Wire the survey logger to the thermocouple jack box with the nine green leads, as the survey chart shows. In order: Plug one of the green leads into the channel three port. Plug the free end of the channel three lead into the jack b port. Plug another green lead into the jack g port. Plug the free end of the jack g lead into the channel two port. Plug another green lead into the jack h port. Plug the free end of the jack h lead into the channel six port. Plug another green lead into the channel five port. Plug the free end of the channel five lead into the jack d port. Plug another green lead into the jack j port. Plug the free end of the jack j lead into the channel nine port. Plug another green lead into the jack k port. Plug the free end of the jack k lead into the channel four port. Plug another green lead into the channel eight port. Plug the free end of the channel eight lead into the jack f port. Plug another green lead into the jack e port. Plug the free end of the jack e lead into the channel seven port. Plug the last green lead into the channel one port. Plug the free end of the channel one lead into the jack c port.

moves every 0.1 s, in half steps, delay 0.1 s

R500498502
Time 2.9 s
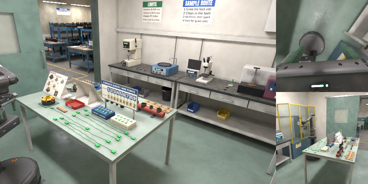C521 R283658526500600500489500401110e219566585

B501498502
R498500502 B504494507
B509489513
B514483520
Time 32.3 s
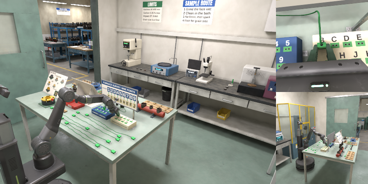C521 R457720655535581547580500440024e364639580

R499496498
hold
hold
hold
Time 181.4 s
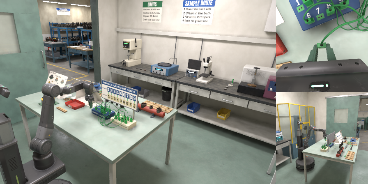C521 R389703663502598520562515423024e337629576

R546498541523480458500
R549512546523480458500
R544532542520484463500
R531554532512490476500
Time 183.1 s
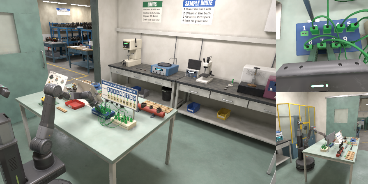C521 R404718678535582545580499439024e338632581

R499528498
R499528498
R499526498
hold
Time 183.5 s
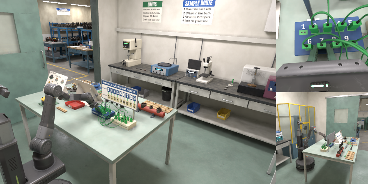C521 R404721678536581546580499439024e338632582

R499508498
R499498498
R499496498
hold
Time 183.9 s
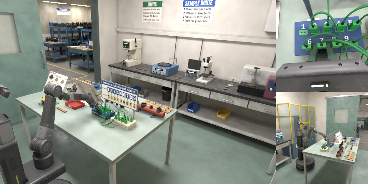C521 R404721678535582545580499439024e338632582

hold
R499496498500500500510
hold
hold
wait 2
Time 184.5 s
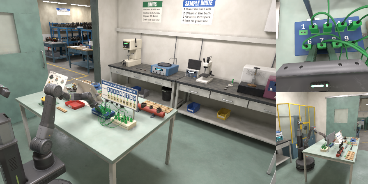C521 R404720678535582545580499439034e338632582

hold
R494486489
R484460475
R475434456
R472422436500500503500
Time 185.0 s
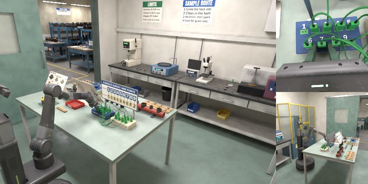C521 R402717676535582545580499439034e336630579

R479424416496500505500
R493436398490500507500
R506454385484502512500
R516470378481502514500
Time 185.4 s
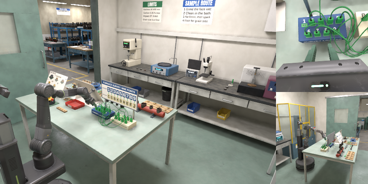C521 R398701659533584543580500439034e330624561

R526482375479500516500
R532490376479500516500
R535496376479502516500
R533498375478502517500
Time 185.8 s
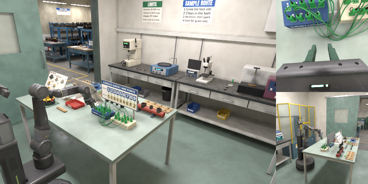C521 R403697633523592531579500439034e327622550

R535496374478502517500
R535496374478502517500
R535498376478502514500
R535498376478502514500
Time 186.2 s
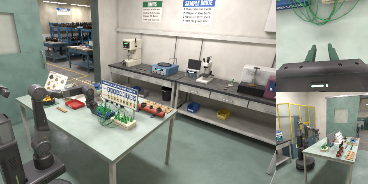C521 R410696607512598516578501438034e328622546

R535498376479502516500
R534498379482502513500
R529498393488500507500
R524498409492500503500
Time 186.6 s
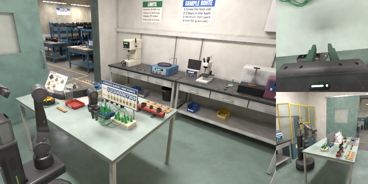C521 R417695581502600503578501437034e331622546

R516500435
hold
R502500493
R500500500498500501500
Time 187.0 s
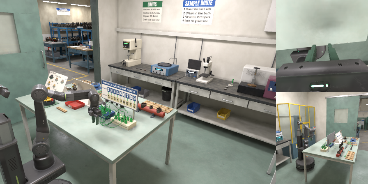C521 R421695568500600501578500437034e332622544

hold
hold
R498496501
R498490501e500490500
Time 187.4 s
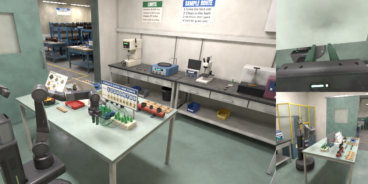C521 R421695568500600500578500437034e333622545

R499480498e500480500
R499470498e500468500
R499460498e500462500
R498450501e499458498
